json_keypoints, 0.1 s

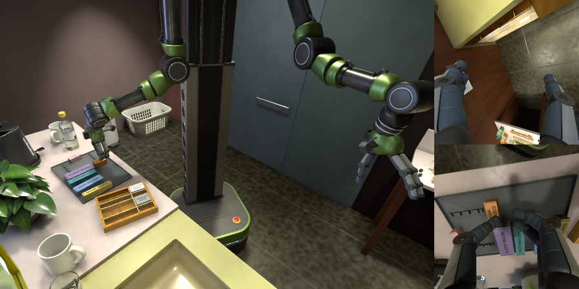R 31 -535 74, 1 1 -100, 90 44 1, 20, tips 0 -19 146, 12 18 146, -12 18 146. L 727 221 305, 48 0 -88, -88 0 -48, 126, tips 0 75 145, 12 -74 147, -12 -74 147. Base. Camera 1002 -383 711, -78 32 -54, 35 94 6
{"right": {"points": [29.5, -535.9, 193.5, 12.8, -543.4, 73.3, 48.2, -525.9, 73.7], "thumb": [0.0, -18.9, 145.6], "index": [11.5, 17.8, 146.4], "middle": [-11.5, 17.7, 146.3]}, "left": {"points": [669.7, 220.6, 410.3, 662.8, 220.6, 270.0, 791.2, 220.6, 339.7], "thumb": [0.0, 75.2, 145.4], "index": [11.5, -74.1, 146.5], "middle": [-11.5, -74.1, 146.5]}, "base": [0.0, 0.0, 0.000]}

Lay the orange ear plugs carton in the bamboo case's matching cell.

{"right": {"points": [7.1, -549.3, 183.4, -10.6, -558.4, 63.3, 24.9, -539.8, 63.4], "thumb": [0.0, -19.3, 145.7], "index": [11.5, 18.1, 146.5], "middle": [-11.5, 18.1, 146.1]}, "left": {"points": [669.6, 220.6, 410.1, 662.9, 220.6, 269.8, 791.2, 220.6, 339.7]}, "base": [-0.2, -0.1, 0.000]}
